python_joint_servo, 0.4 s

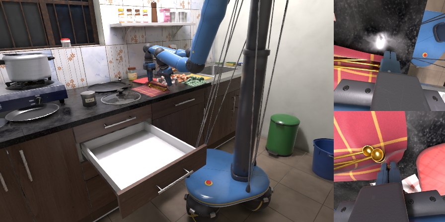R joints 1 22 81 0 -103 -57, 568 -228 854, 0 0 -100, 82 -57 0, 7. L joints -38 15 88 20 -101 -82, 390 -124 848, -19 -28 -94, -83 56 0, 0. Torso joints 699. Base. Camera 61 1174 1182, 25 -90 -37, -97 -25 -4
right.servo_j([0.024, 0.388, 1.413, -0.004, -1.805, -0.990])
right.gripper.move(0.007)
left.servo_j([-0.667, 0.266, 1.533, 0.348, -1.765, -1.428])
left.gripper.move(0.000)
torso.move(0.699)
base.move(0.000, 0.000, 0.000)

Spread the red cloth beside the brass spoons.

right.servo_j([0.008, 0.401, 1.392, -0.034, -1.810, -0.980])
left.servo_j([-0.651, 0.265, 1.526, 0.375, -1.762, -1.441])
